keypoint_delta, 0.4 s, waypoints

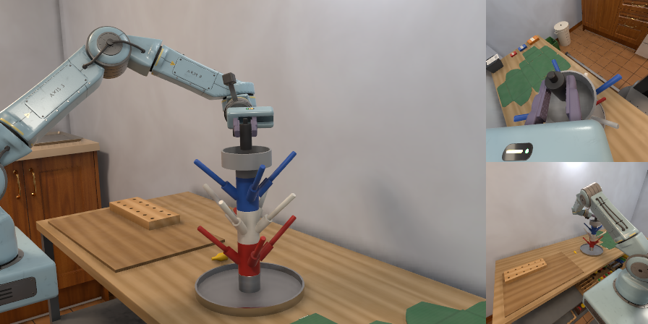R -10 153 1109, 2 31 -95, -100 0 -2, 24. Base. Camera 521, 0 20 98, 100 3 0

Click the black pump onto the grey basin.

R500509500478502501523503502 B500500500
